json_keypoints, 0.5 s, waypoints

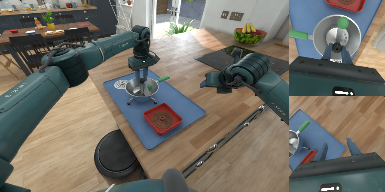R 579 -171 174, 67 7 -74, 10 -99 0, 61. L 626 135 133, 0 -1 -100, -68 73 0, 29. Base. Head 11 41. Camera 112 17 485, 74 15 -66, 20 -98 0
{"right": {"points": [498.3, -179.3, 262.8, 574.4, -130.8, 174.0, 582.8, -211.4, 174.1]}, "left": {"points": [626.3, 135.4, 253.2, 609.4, 152.4, 133.1, 642.5, 116.8, 133.2]}, "base": [0.0, 0.0, 0.000], "head": [0.200, 0.720]}

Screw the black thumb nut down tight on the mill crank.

{"right": {"points": [498.5, -179.5, 262.7, 574.6, -130.9, 173.9, 583.0, -211.6, 174.0]}, "left": {"points": [625.8, 133.2, 252.1, 632.3, 161.5, 132.0, 618.0, 104.7, 132.2]}, "base": [0.0, -0.2, 0.000]}
